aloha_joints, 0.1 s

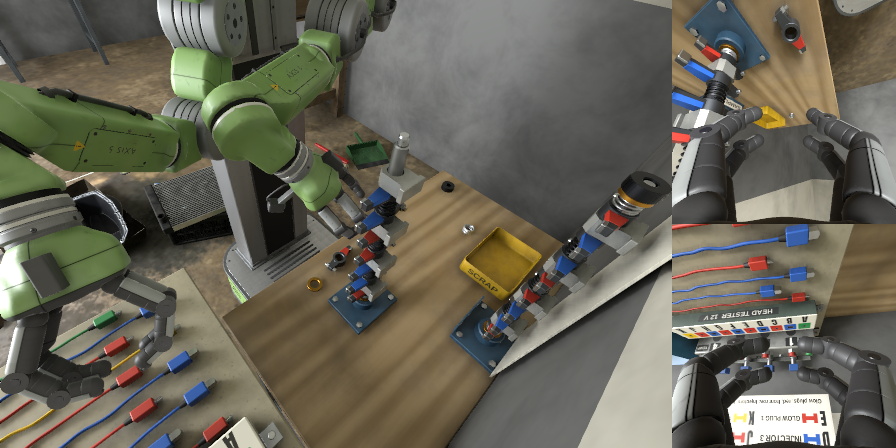R joints 56 -20 40 108 71 -119 -86, 413 -469 949, 66 -9 -74, 14 99 1, 27, tips 19 -22 130, 18 21 130, -18 21 131, -18 -21 131. L joints -65 0 76 16 27 -151 90, 364 -91 888, 32 58 -75, -87 50 1, 48, tips 18 32 146, 18 -32 147, -18 -32 147, -18 32 146. Torso joints 694. Base. Camera 607 -392 1285, -46 48 -75, 68 73 5
[-1.133, -0.007, 1.322, 0.287, 0.469, -2.643, 1.563, 0.38, 0.018, 0.032, 0.146, 0.018, -0.032, 0.147, -0.018, -0.032, 0.147, -0.018, 0.032, 0.146, 0.984, -0.343, 0.697, 1.883, 1.234, -2.071, -1.502, 0.21, 0.019, -0.022, 0.130, 0.018, 0.021, 0.130, -0.018, 0.021, 0.131, -0.018, -0.021, 0.131, 0.694, 0.000, 0.000, 0.000]

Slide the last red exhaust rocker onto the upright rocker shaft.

[-1.114, 0.186, 1.084, 0.164, 0.480, -2.533, 1.730, 0.38, 0.018, 0.032, 0.146, 0.018, -0.032, 0.147, -0.018, -0.032, 0.147, -0.018, 0.032, 0.146, 0.984, -0.343, 0.714, 1.881, 1.248, -2.092, -1.483, 0.22, 0.019, -0.022, 0.131, 0.018, 0.021, 0.131, -0.018, 0.022, 0.130, -0.018, -0.022, 0.130, 0.688, 0.000, 0.000, 0.000]
